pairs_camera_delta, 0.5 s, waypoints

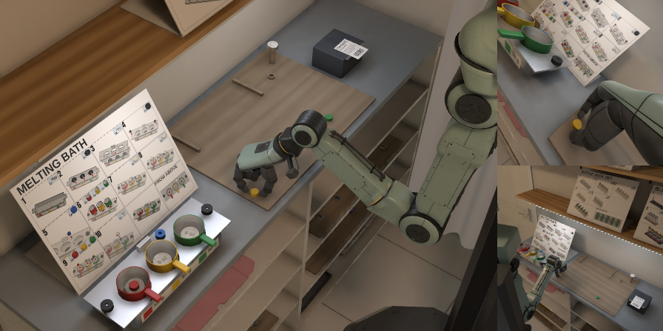R 16 61 1868, 0 69 72, -96 -21 20, 16, tips 19 32 149, 20 81 150, 8 52 89, -13 48 79. Base. Camera 1422, 0 -69 -72

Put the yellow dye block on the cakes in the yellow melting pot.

position x=-3 y=-20 z=-26 rotation rx=+0.0 ry=+0.0 rz=+0.0 grip=-16 thumb thumb_x=+1 thumb_y=+11 thumb_z=-2 index index_x=+1 index_y=-10 index_z=-2 middle middle_x=+0 middle_y=-1 middle_z=-8 ring ring_x=+0 ring_y=+0 ring_z=-7 | base forward=+0 left=+0 turn_left=+0.0
